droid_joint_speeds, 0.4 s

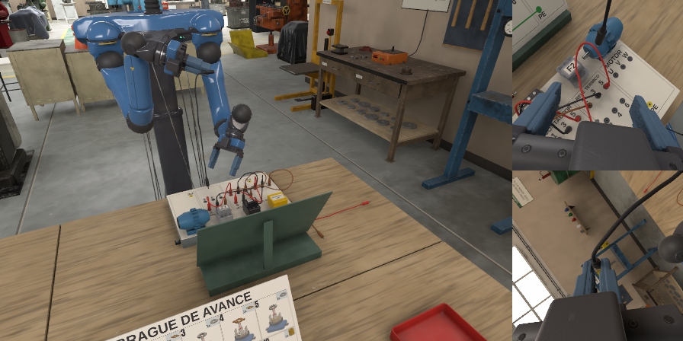R joints -10 60 102 53 -100 94, 619 57 594, 36 86 -35, -44 -18 -88, 11. L joints -2 24 105 32 -103 -41, 605 85 217, 33 -52 -78, -85 -53 0, 94. Torso joints 731. Base. Camera 1640 -204 846, -79 33 -51, 39 92 -2

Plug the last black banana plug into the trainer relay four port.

[0.00, 0.00, 0.00, 0.00, 0.00, 0.00, 1.00, -0.02, 0.01, -0.02, -0.01, 0.03, 0.00, 0.00, 0.000, 0.000, 0.000, 0.000]
